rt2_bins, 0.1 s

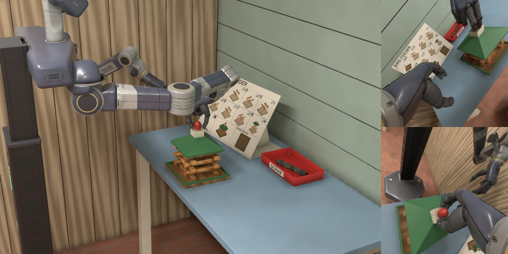R 536 -82 217, 0 0 -100, -71 70 0, 34, tips 15 22 124, 24 71 126, 7 71 126, -9 40 65, -21 39 59. L 456 163 226, 0 0 -100, -94 35 0, 60, tips 15 -9 124, 24 -84 126, 6 -85 126, -10 -40 66, -21 -39 59. Base. Camera -253 -1771 1021, 38 84 -40, 91 -41 1

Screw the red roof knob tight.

0 128 128 128 128 128 128 165 128 128 128 128 128 128 128 128 128 128 128 128 128 128 128 128 128 128 128 128 128 95 128 128 128 128 128 128 128 128 128 128 128 128 128 128 128 128 128 128
